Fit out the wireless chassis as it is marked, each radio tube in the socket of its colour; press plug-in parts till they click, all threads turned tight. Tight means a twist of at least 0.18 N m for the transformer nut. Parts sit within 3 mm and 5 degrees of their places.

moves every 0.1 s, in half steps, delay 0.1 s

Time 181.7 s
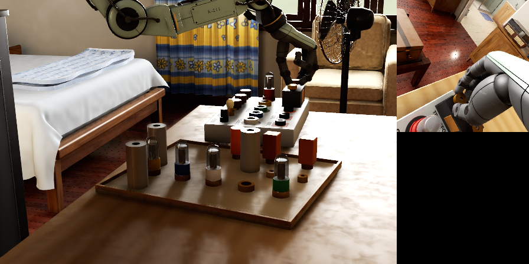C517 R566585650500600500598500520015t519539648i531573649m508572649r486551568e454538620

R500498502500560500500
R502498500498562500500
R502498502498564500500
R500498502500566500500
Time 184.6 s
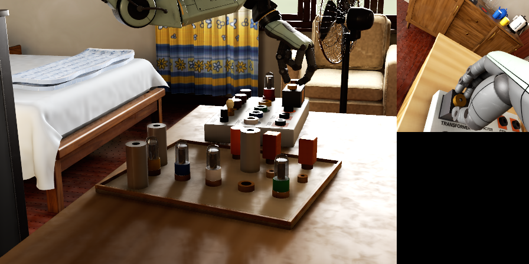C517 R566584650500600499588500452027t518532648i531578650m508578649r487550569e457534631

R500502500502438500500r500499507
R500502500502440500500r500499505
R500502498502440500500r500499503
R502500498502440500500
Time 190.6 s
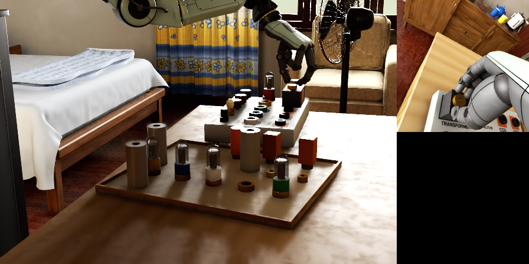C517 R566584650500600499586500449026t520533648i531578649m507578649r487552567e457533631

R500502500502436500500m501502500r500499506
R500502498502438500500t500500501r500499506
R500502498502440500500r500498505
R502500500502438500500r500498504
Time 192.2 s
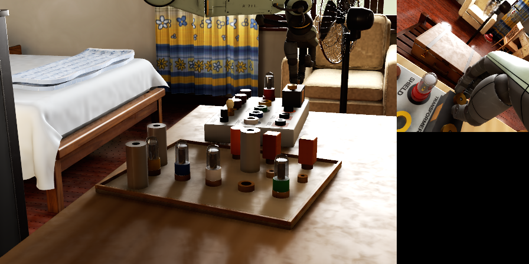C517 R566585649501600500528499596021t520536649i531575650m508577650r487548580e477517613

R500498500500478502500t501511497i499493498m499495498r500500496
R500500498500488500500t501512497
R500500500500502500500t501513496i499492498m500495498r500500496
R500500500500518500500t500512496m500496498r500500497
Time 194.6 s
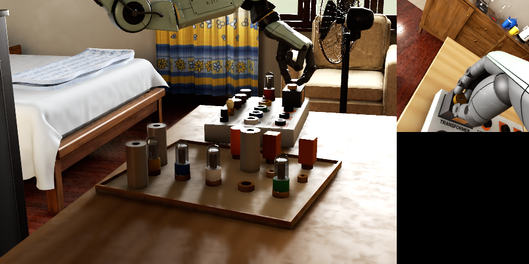C517 R565585650500600500587500451016t519538648i531573650m508574649r487552568e456534631

R502498498498564500500
R502498498500556502500t505519494i498492497
R502498498500542502500
R502498498498534502500
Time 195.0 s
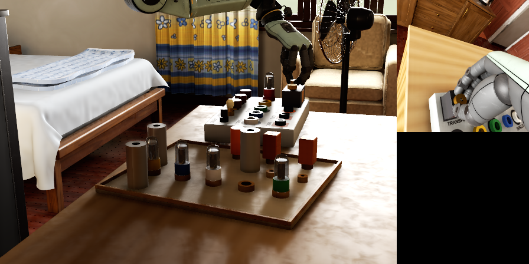C517 R566585650501600500555500417016t519538648i531572649m508574649r487552568e466523639

R500498498498532502500
R500498498500530502500
R500498498500522502500
hold
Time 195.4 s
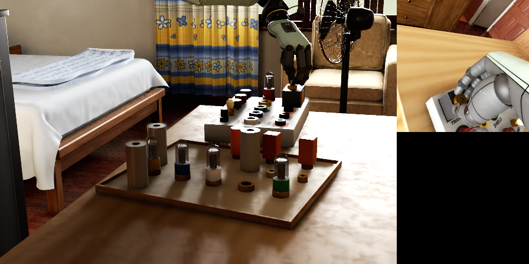C517 R566585650501600500533499406016t520538648i531572649m508574649r487552568e474510643

hold
hold
R499498496t502513496i499495498m500495498
R499496496500498502500t501504499i500499499m500499499
R499496496500486502500t500499500i500501500m500501500
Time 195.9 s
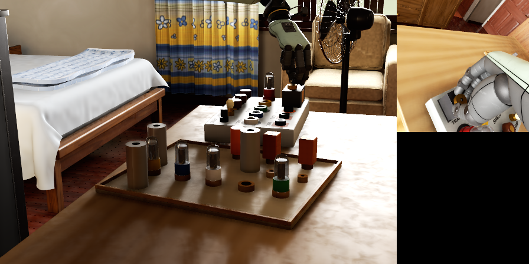C517 R566585650500600500529499404016t520538648i531572649m508574649r487552568e476507644

R500498498500474500500
R498502498500470500500i500501500m500501500
R496502499500470502500t500500499i500502500
R498502498500462502500t499498499i500504500m500504500
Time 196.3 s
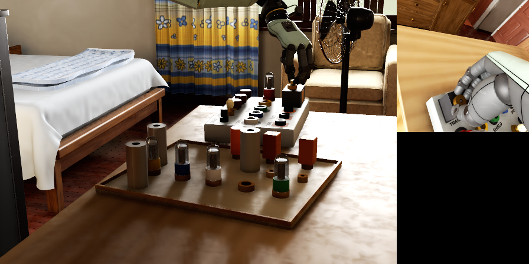C517 R566584650501600499544499410020t521535649i531573649m508575649r487552568e470517641

R498504498500450500500m500502500
R497502496500440500500t499498500
R497500496502434500500t500499500
R498500500502432500500t500499501i500502501m500501501r500498505
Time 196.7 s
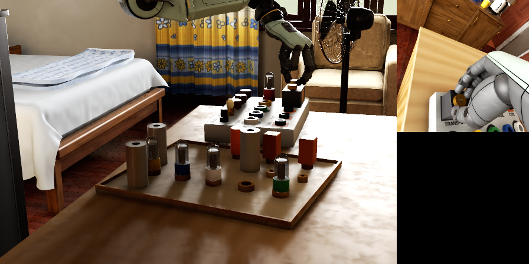C517 R566585650500600499573499432025t520533648i531577649m508578649r487552568e461529635

R500502500500434500500i500503501m500502501r500499506
R500502500500436500500r500499506
R500502498502438500500r500499506
R500502498502440500500r500498505
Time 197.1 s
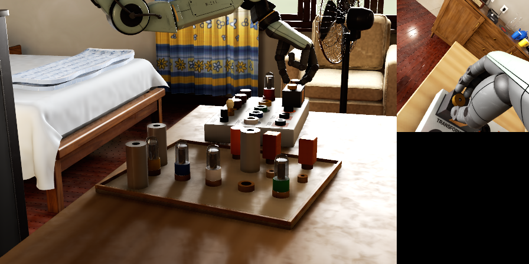C517 R566584650500600499597500477028t520532649i531579650m508579650r487550574e454537627

R500502500502440502500r500499504
R500500500502440502500r500499502
R502500500502440502500
R502500500502440500500
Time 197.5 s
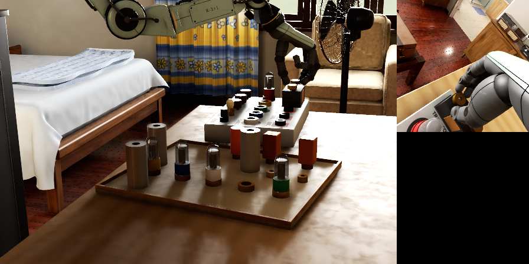C517 R565585649500600499597500523028t520532649i531579650m508580650r487549579e453538621

R502500500502438500500
R500502500502438502500
R500500500503438504500t500502500i500498500m500499500
R500498500500436502500t500505500i500494500m500496500
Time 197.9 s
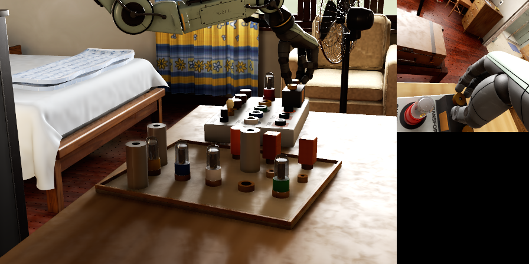C517 R566585649501600499576499565028t520532649i531579650m508580650r487548580e460534616

R500496500500436502500m500495500
R500498500502456502500t500504500m500495500
R500500500t500502499i499498499m500500499
R498502498500518502500t500509497i499495498m500498498r500501497
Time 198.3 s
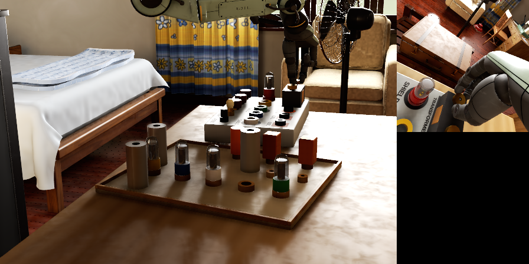C517 R566584649501600500542500591020t520537649i531575651m508575650r487548580e471523614

R498500498500546502500t501513496i499493498m500496498r500500496
R498500500500558500500i499492498
R500500502500562500500t502512496i498492497m499494498r500500497
R500500500500562500500t503515495i498491496m499493497r500500497
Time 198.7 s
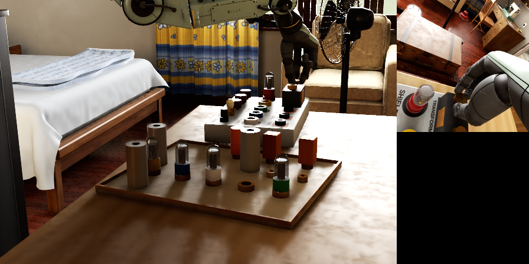C517 R566585649500600500565500576016t519539648i531574650m508575649r487548576e464531615

R500500500500560498500i498491497r500500497
R502498500498560498500t503516495i498490497r500501497
R502498502498560500500m500494498r500501497
R502498502500560500500
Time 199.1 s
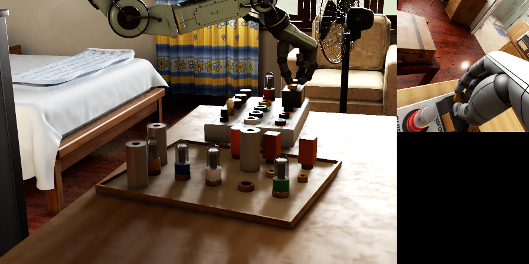C517 R565585649500600500592500538015t520540647i531574650m507573648r487549572e455537619

R502498500500560500500m500495499r500501497
R502498500500560500500
R502498500498560500500
R502500500498562500500t502517495i498490497r500502499
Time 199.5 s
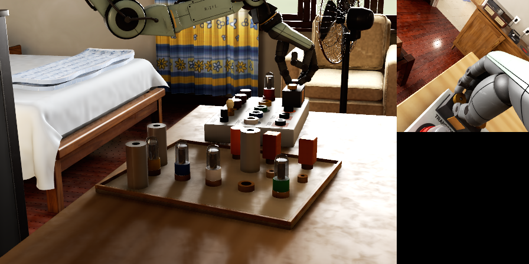C517 R565585650500600501600500493015t520539648i531574649m508573649r487550569e453538624

R502500500498566500500
R502498500498568500500
R502500500498568500500
R502500500500568500500
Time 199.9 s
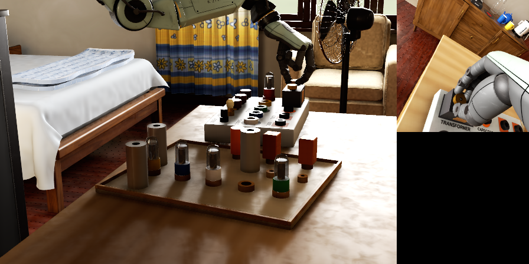C517 R565585650501600500584500446015t519539648i531573649m507572649r487552568e457533632

R502498498500558502500t502512497i499494499m500497499
R502498498498532502500t501503500i500499500m500499500
R502498498498502502500t501500500i500501500m500501500
R500498498500470502500t501500500
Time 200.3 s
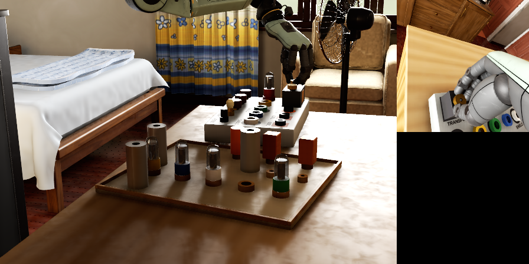C517 R566585650501600500557499418016t517538648i531572650m507573649r487552568e465523638

R499502496500446502500i500502500m500501500
R497502496500434502500t501500499i500502500m500501500
R498502498500432500500t500498499i500504500m500504500
R500502498500432500500
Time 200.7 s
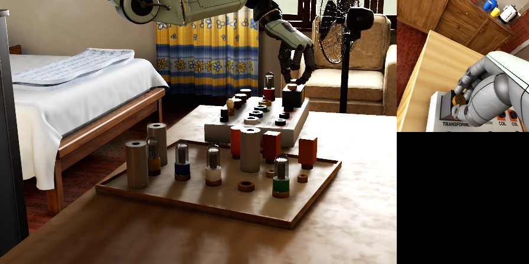C517 R566584650500600500581500442020t519535649i531575650m507574649r487552568e458532633

R500502498500432500500
R500502498502436500500i500502500m500502500r500498504
R498502500502438502500r500499506
R498502500502438502500t500499501i500502500m501502501r500499506
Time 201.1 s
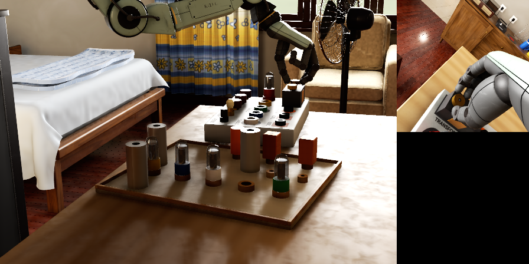C517 R566584649501600499599499488026t519534648i531578650m507578649r487552569e453538625

R500502500502440500500r500499506
R500502498502440502500r500498505
R500500498500440502500r500498504
R500500500502440500500r500499503
